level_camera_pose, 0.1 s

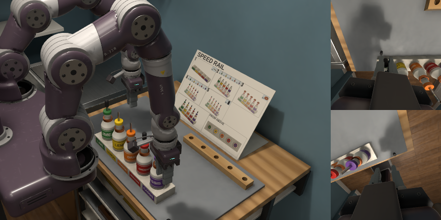R 24 766 768, 2 100 2, 44 1 -90, 32. L -100 785 1172, 0 100 1, 45 1 -89, 14. Base. Camera 1806, 2 57 82, 100 -4 0
R506692442502600502544501410032 L475696543500600501545501411014 B500500500

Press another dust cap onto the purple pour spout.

R509702436502600501534500406032 L477690530499600500537500407000
